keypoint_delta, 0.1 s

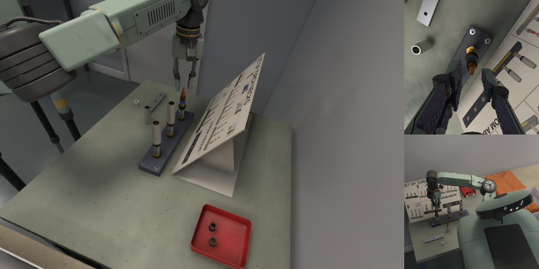R -12 346 562, 0 100 0, 98 0 20, 28. Base. Camera 526, 10 71 70, 99 -14 0

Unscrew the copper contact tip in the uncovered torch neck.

R500520499501500501501500501 B500500500
